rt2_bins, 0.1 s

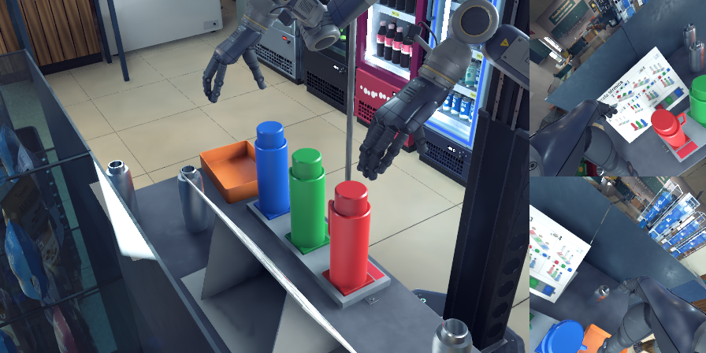R 527 -230 335, 0 0 -100, 100 -4 0, 96, tips 15 -12 123, 21 106 124, 4 106 125, -13 107 122, -28 104 102. L 435 195 355, 0 0 -100, -100 3 0, 96, tips 15 12 123, 21 -106 124, 4 -106 125, -13 -107 122, -28 -104 102. Base. Camera 955 801 844, -35 -75 -55, -89 45 -6

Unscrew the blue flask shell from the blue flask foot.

0 123 132 122 128 127 117 0 128 128 128 128 128 128 128 128 128 128 128 128 128 128 128 130 122 123 128 127 116 0 128 128 128 128 128 128 128 128 128 128 128 128 128 128 128 128 128 128
